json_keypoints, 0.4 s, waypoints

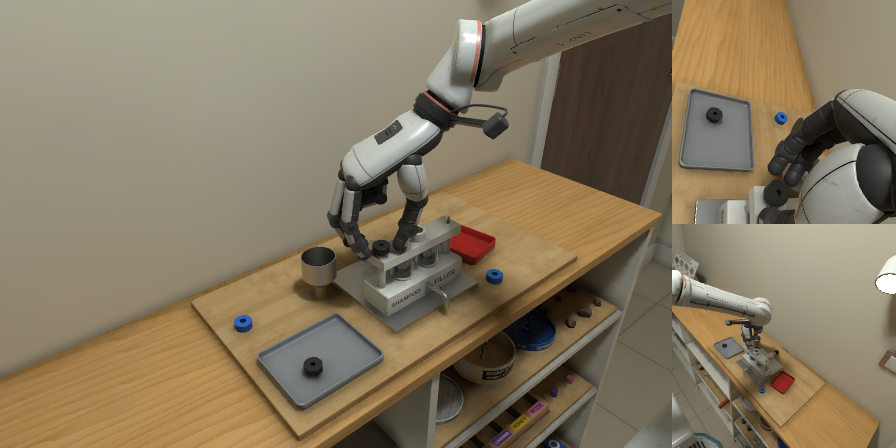R 557 80 148, -1 0 -100, 48 88 -1, 35, tips 21 38 176, 34 94 178, 9 94 178, -14 59 86, -31 57 78. Base. Camera 63 507 577, 70 -49 -52, -59 -80 -4
{"arm": {"points": [558.6, 80.2, 267.8, 543.7, 56.4, 147.9, 570.0, 104.4, 147.6], "thumb": [21.2, 38.2, 176.5], "index": [33.7, 94.3, 178.2], "middle": [9.1, 94.0, 177.9], "ring": [-13.9, 58.9, 86.1], "little": [-30.8, 56.6, 77.6]}, "base": [0.0, 0.0, 0.000]}

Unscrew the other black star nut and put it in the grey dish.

{"arm": {"points": [555.3, 79.7, 268.6, 532.8, 65.4, 148.5, 578.1, 95.0, 148.7], "thumb": [21.3, 38.1, 176.4], "index": [33.7, 94.1, 178.2], "middle": [9.1, 94.7, 178.5], "ring": [-13.8, 56.6, 92.0], "little": [-29.7, 55.5, 84.3]}}
